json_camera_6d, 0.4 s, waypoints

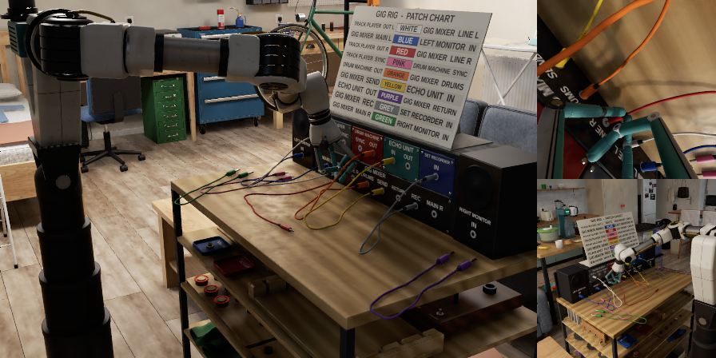R 196 21 1694, 29 85 43, -79 -4 62, 27, tips 0 -9 174, -38 -21 122, -5 6 172. Base. Camera 569, -2 -95 -31
{"arm": {"position": [0.196, 0.021, 1.694], "rotation": [-0.545, 0.522, -0.657, -0.785, -0.042, 0.618], "gripper": 0.027, "thumb": [0.000, -0.009, 0.174], "index": [-0.038, -0.021, 0.122], "middle": [-0.005, 0.006, 0.172]}, "base": [0.000, 0.000, 0.000]}

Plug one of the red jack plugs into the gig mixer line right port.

{"arm": {"position": [0.203, 0.018, 1.694], "rotation": [-0.448, 0.700, -0.556, -0.745, 0.052, 0.665], "gripper": 0.024, "thumb": [0.000, -0.007, 0.174], "index": [-0.038, -0.022, 0.123], "middle": [-0.003, 0.002, 0.170]}, "base": [0.000, 0.000, 0.000]}
